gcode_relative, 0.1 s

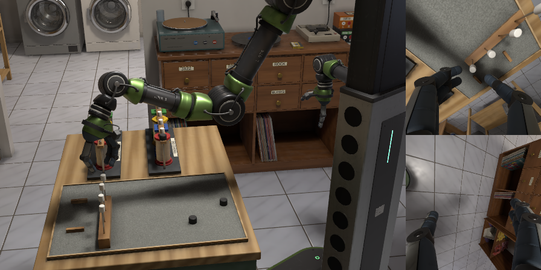R 384 -302 820, 50 -13 -86, 83 -22 51, 126, tips 0 -75 146, 12 74 147, -12 74 147. L 262 764 986, 0 0 -100, -20 98 0, 41, tips 0 29 145, 12 -28 147, -12 -29 147. Base. Camera -963 1337 1717, 71 -55 -44, -62 -79 -1

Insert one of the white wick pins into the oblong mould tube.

T2 G91 G1 X0.0 Y0.0 Z0.0 A0.0 B0.0 C0.0 S40.9
